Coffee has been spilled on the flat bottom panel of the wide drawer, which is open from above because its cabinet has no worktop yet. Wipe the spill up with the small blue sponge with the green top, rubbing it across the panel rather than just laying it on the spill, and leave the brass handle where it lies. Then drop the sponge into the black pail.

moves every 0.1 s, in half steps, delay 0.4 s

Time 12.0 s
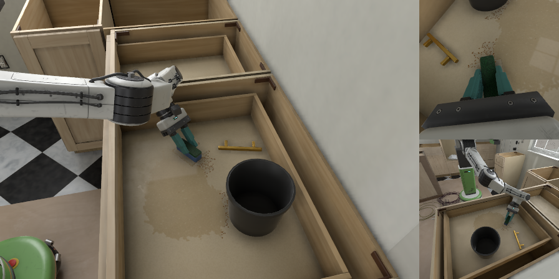C546 R493685414553571454435499424030e459598372

R541504398498492499500
R528504394498490499500
R516504392498486499500
R501504394498478499500
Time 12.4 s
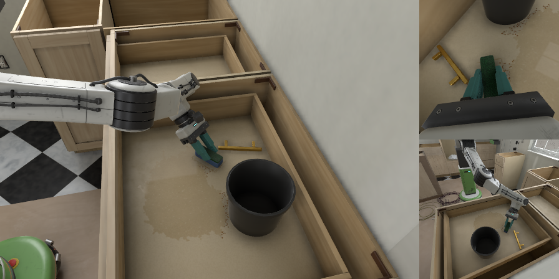C546 R506685405557571459441500419030e461595365

R486504395498472499500
R473504396498468499500
R470504397498468499500e486456400
R477504397498470499500e480458406
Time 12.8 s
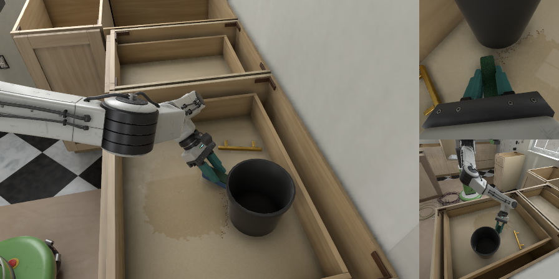C546 R511685381562571466451500413030e465589339

R487504398498472499500e476460413
R499504406498480499500e471472416
R507504423498488499500e465496421
R508504452e476506449
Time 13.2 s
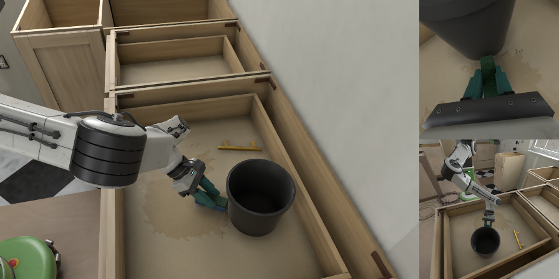C546 R506685363567571479469500405030e463582322

Re489508480
hold
R501504496500500500500
hold
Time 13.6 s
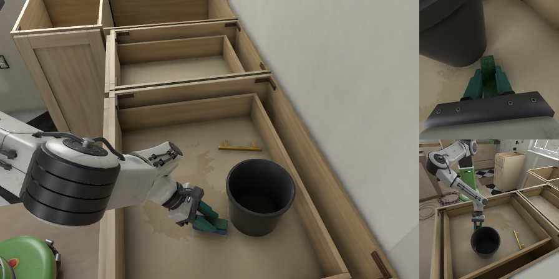C546 R506685345569571487481500402030e457577304

hold
R493484496
R486458492498500499500
R484424491499500498500
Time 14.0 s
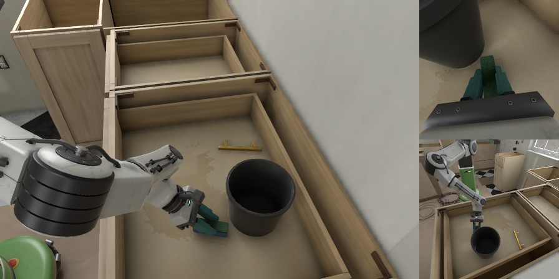C546 R506685344570571488482500402030e455577301

R484404491e490416484
R484394491499500496500e488404492
R487390494499500496500e479408487
R502392501499500496500e470432476
